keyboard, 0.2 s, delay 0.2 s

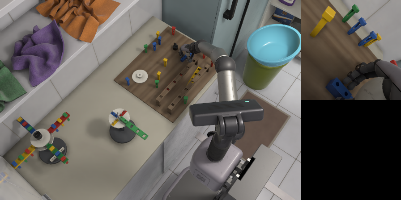R 146 1470 1077, 0 100 0, -70 0 72, 24, tips 13 21 105, 20 58 105, 5 57 106, -8 34 56. Base. Camera 2282, -3 88 47, 100 4 0

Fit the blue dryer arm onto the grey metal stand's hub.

> x24 thumb 0 3 0 index 0 -3 0 middle 0 -2 0
